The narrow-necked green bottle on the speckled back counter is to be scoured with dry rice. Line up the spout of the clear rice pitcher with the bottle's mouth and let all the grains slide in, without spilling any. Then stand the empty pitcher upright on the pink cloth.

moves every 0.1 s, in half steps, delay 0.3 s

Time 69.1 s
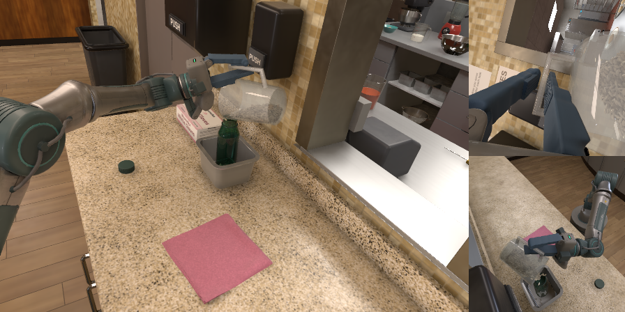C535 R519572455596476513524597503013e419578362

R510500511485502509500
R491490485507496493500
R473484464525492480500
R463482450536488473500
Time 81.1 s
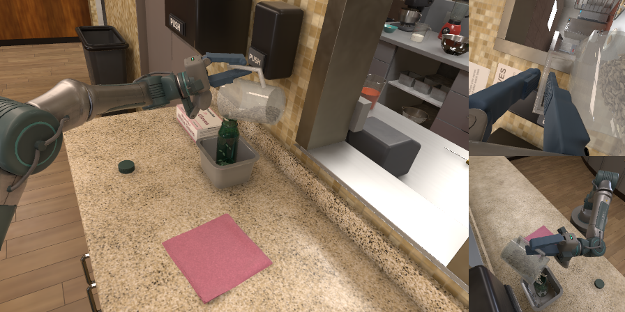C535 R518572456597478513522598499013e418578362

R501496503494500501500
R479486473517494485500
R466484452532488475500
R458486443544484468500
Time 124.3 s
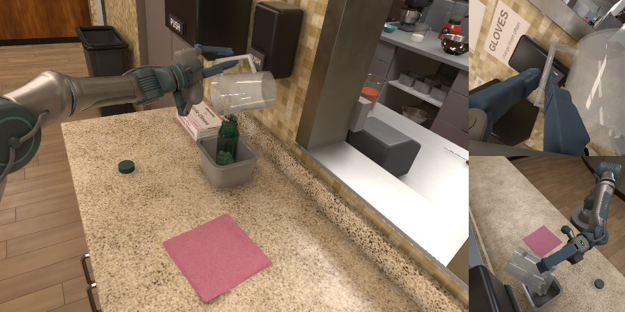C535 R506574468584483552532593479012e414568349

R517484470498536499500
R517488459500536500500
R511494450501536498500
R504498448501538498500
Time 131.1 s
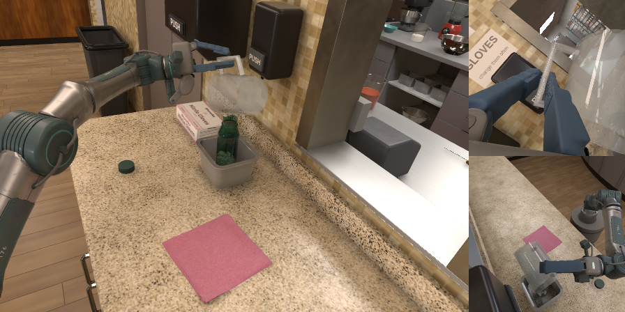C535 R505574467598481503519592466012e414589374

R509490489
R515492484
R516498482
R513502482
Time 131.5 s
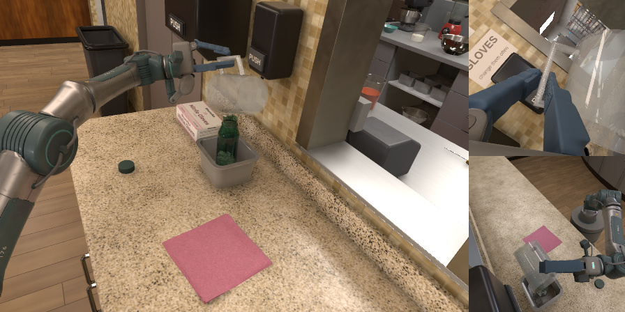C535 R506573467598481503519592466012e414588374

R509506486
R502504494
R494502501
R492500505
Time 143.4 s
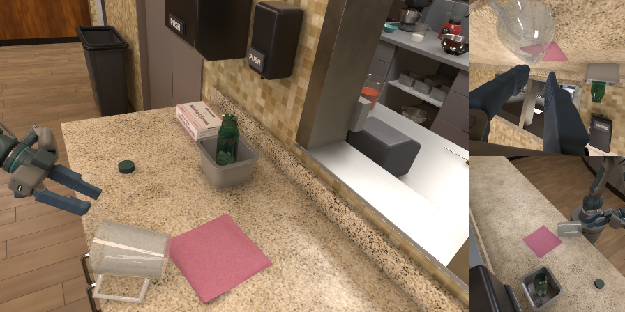C535 R431633384588548496509491599031e390553308

R503562499507504497500
R513540494
R513520494502500501500
R509506496
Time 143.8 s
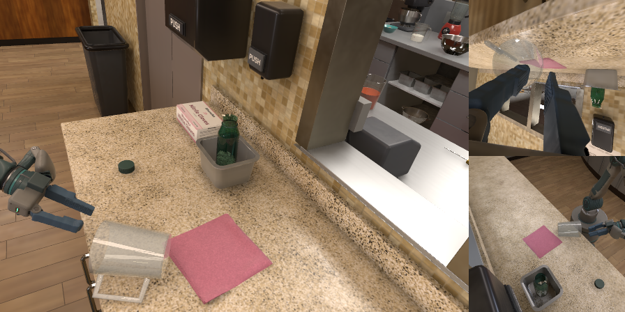C535 R427649387590544494514484598031e386556324

hold
hold
hold
R507498497
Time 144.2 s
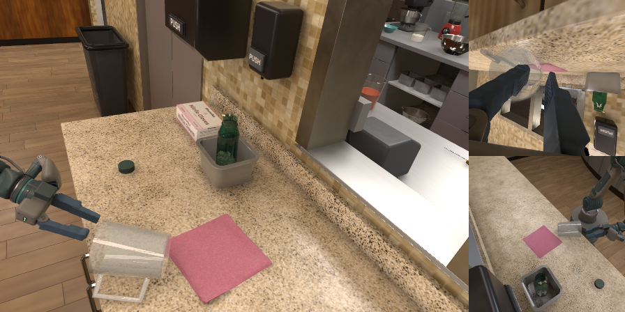C535 R429652386590544494514484598031e386556326

R515500498
R528502497
R538502496
R545502496
R546502494501500498500
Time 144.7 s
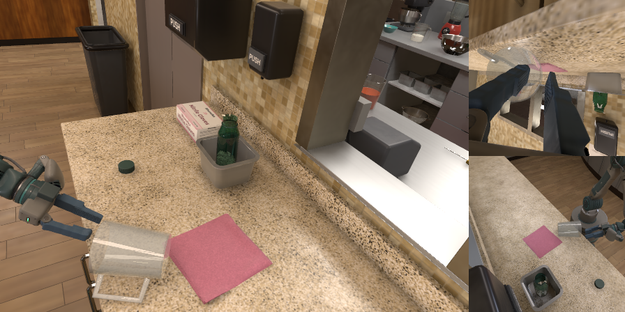C535 R432653386590544494514484598031e387556326

R545502493
R543502492
R535502489
R527502487
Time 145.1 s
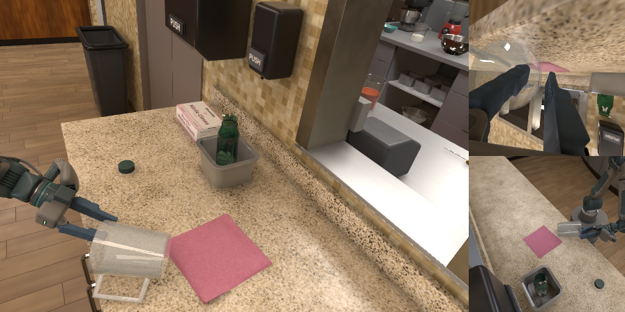C535 R442654386590544494514484598031e389556326

R516500486
R506498490
R502498494
R500498496
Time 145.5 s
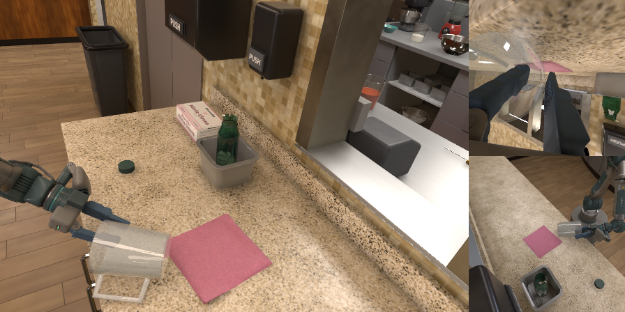C535 R448655384590544494514484598031e391555325

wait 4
R499498497500502500468
hold
hold
hold
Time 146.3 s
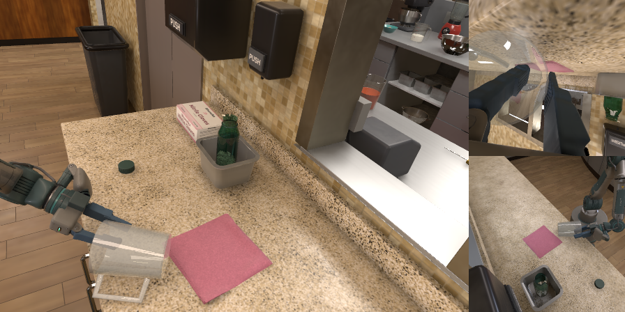C535 R448655383590544494514484598031e391555324

hold
hold
R498496499
R499492497
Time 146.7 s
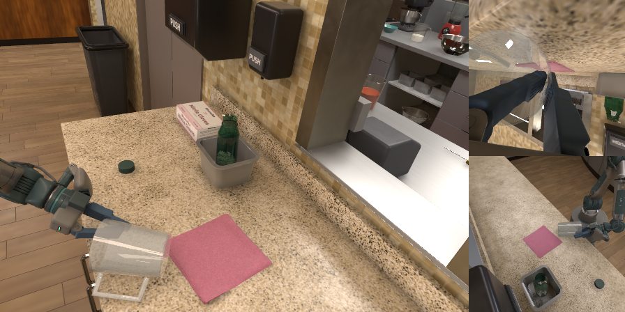C535 R448655383590543493515484598002e391555325

R499484497
R502474497
R504468498
R507466497
R507468497
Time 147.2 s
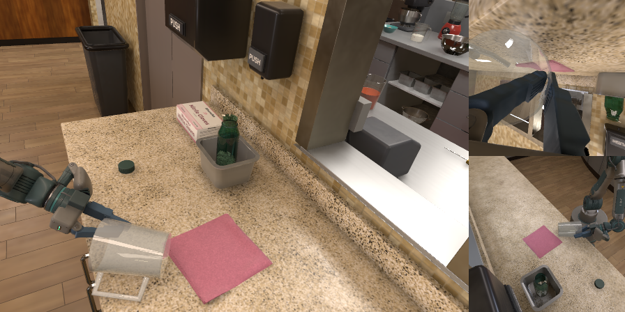C535 R448653383590544494515483597002e392555322

R505474496
R505484496
R502492497
hold
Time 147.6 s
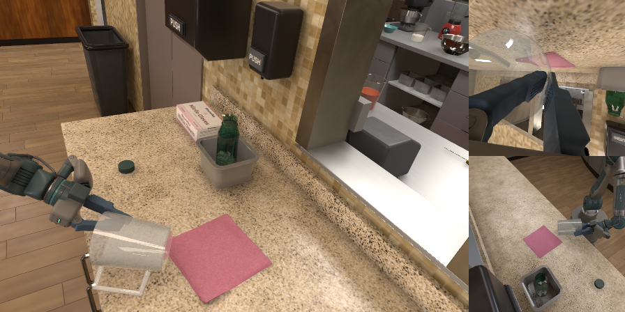C535 R449648383589544494515483597002e392554318

hold
hold
hold
R499496494
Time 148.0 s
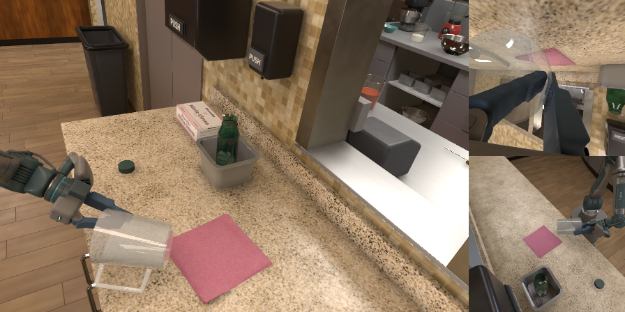C535 R450646383590544494515483597002e392554317

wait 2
R499498497
hold
R499496497
R499486497501502503500
R502476497505504508500
R509464496509508513500
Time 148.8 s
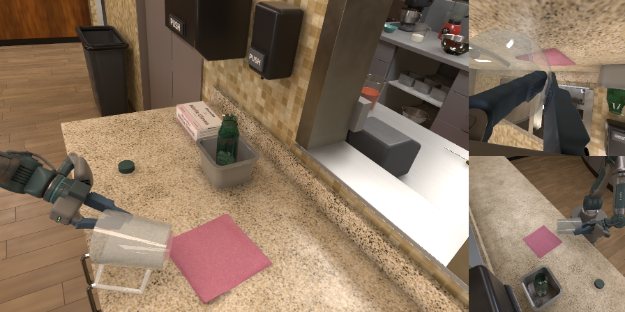C535 R450646382590544494515483597002e392554317

R518458497513510517500
R527458498515514521500
R534462498517516525500
R538468500517518525500
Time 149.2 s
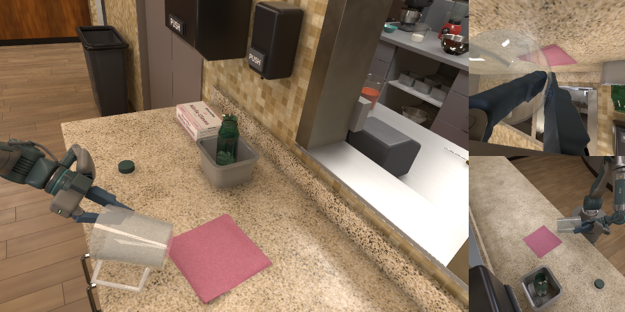C535 R452641382585552492522479595002e393553310

R539472499517518525500
R540476500517516525500
R540478500519516526500
R542480501519518526500
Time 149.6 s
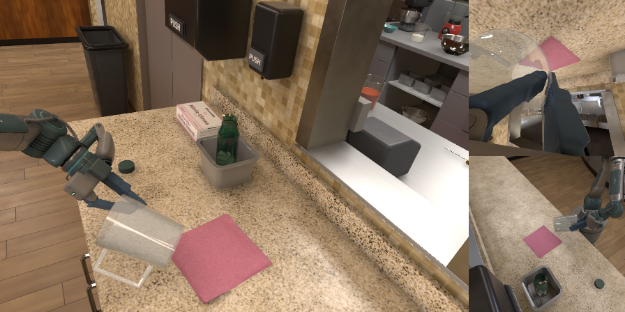C535 R460635382572568489538473589002e393552305

R542482501519518526500
R545484500517516525500
R543486499517516525500
R545486500517518525500
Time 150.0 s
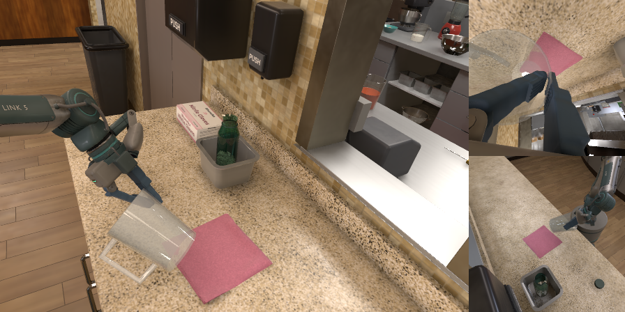C535 R468631383556582492554471579002e395552305

R544488502518518528500
R547490501518516528500
R547490501519516526500
R548490502517518525500
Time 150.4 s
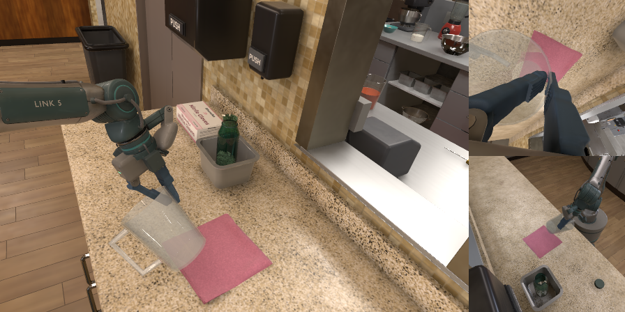C535 R477629383538592498569473567002e399553309

R548492502517518525500
R550494503519516526500
R549494501519516526500
R551496502518518528500
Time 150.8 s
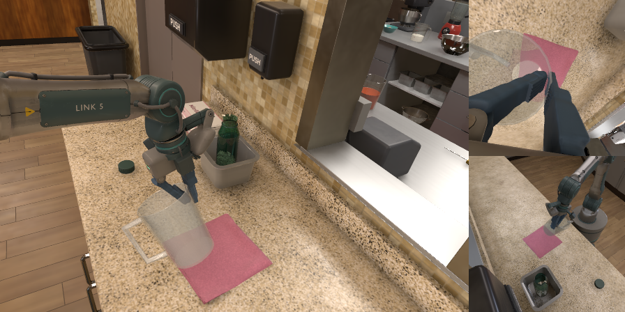C535 R487628384520598507581480555002e407554314

R553498503518518528500
R554500504518518528500
R557502503519516526500
R559508504517516525500
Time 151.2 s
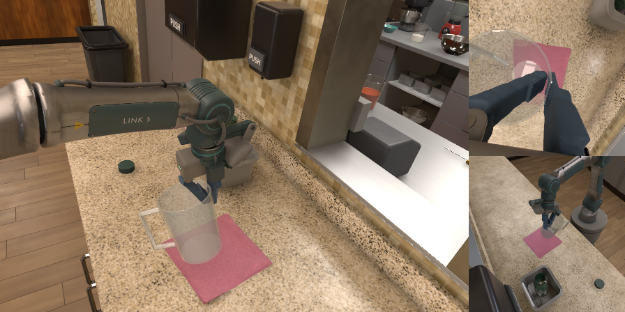C535 R498628385502598519590490542002e420558319

R557514503515514521500
R551522502511510516500
R538526500506506509500
R522524500
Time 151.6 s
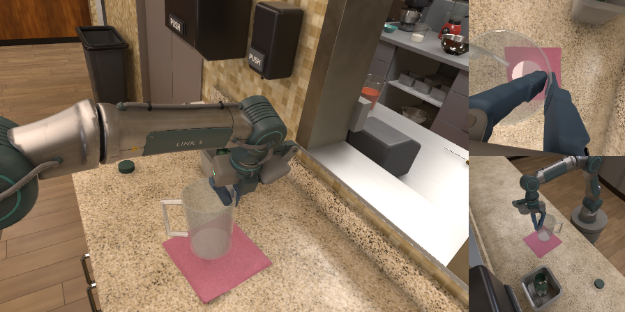C535 R510630386487594531595503530002e434564322

R507516500
hold
R498500499
hold
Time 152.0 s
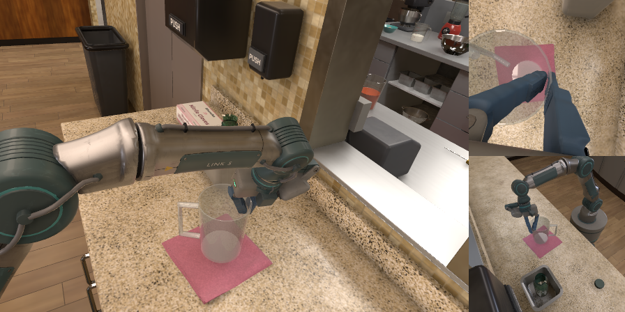C535 R516635386485593534596506528002e441568323

R498498499501500503500
hold
hold
hold
hold
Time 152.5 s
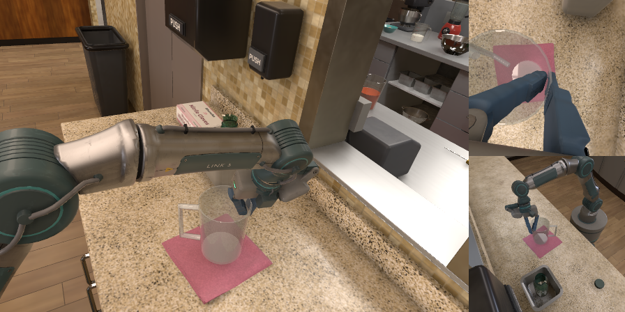C535 R516636386484593534596506528002e441568323

R496494500
hold
hold
R497496501
hold
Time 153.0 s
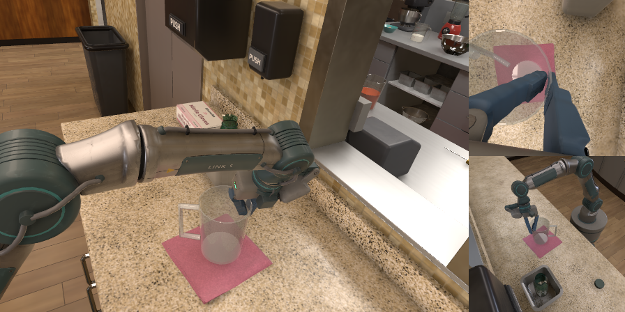C535 R516636386484592534596506528002e441568323

hold
R497506498
R495514497
R493518496
